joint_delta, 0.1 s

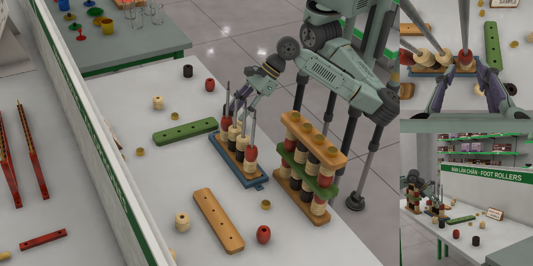R joints -84 74 67 142 -71 -87 141, 652 67 125, 62 -13 -77, -20 -98 0, 46. Torso joints 617. Base. Camera 1456 933 1021, -46 -61 -64, -80 60 0

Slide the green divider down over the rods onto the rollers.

R536525502499476466452506 B500500500
